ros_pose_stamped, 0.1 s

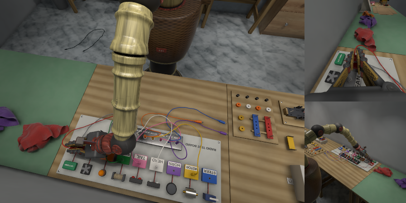R 810 -278 75, 17 -86 -49, -98 -20 2, 8. Base. Camera 817 70 680, -41 -9 -91, -18 98 -1
pose: {position: {x: 0.8099, y: -0.2785, z: 0.0753}, orientation: {x: 0.673, y: -0.540, z: 0.386, w: 0.326}}
gripper: {position: 0.0078}
base: {forward: 0.0000, left: 0.0000, turn_left: 0.000}

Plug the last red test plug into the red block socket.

pose: {position: {x: 0.8086, y: -0.2766, z: 0.0554}, orientation: {x: 0.676, y: -0.541, z: 0.384, w: 0.321}}
gripper: {position: 0.0000}
